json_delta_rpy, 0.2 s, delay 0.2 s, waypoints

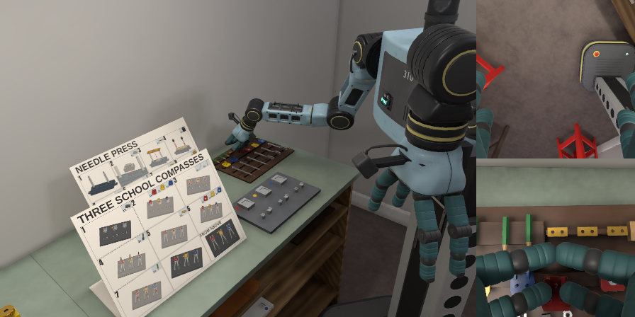R 435 -586 51, 32 -39 -87, -77 -64 0, 0, tips 19 -6 109, 19 7 109, -19 11 110, -19 -11 110. L 352 447 468, 0 0 -100, 0 -100 0, 112, tips 19 66 131, 19 -66 131, -19 -66 131, -19 66 131. Base. Camera 622 794 814, -12 -85 -51, -98 17 -5

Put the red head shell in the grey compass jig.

{"right": {"position": {"x": 6.7, "y": 39.4, "z": 10.0}, "rotation": {"roll": 0.3, "pitch": 0.0, "yaw": -0.8}, "thumb": {"thumb_x": 0.0, "thumb_y": 1.1, "thumb_z": -1.3}, "index": {"index_x": 0.0, "index_y": -2.4, "index_z": -1.9}, "middle": {"middle_x": 0.0, "middle_y": -5.2, "middle_z": -3.8}, "ring": {"ring_x": 0.0, "ring_y": 5.2, "ring_z": -3.8}}, "left": {"position": {"x": 0.4, "y": 0.7, "z": -0.2}, "rotation": {"roll": 0.0, "pitch": -0.1, "yaw": 0.0}}, "base": {"forward": 0.2, "left": 0.2, "turn_left": 0.1}}
